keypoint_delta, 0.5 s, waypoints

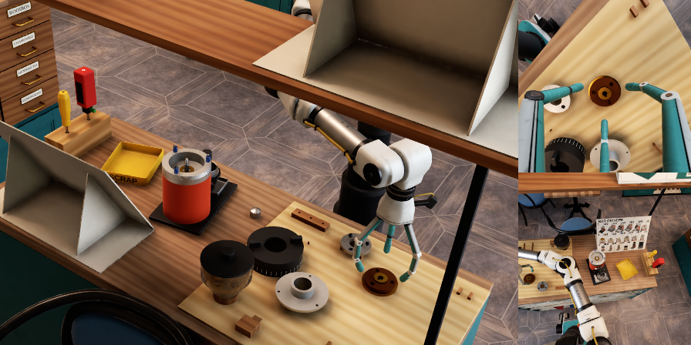R 349 1083 1181, 0 100 0, -28 0 -96, 93, tips 0 -54 199, 46 26 200, -46 26 200. Base. Camera 1991, 4 58 81, 100 -6 0

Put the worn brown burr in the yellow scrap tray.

R500545500501499504499499496t500500500i500500500m500500500 B500500500
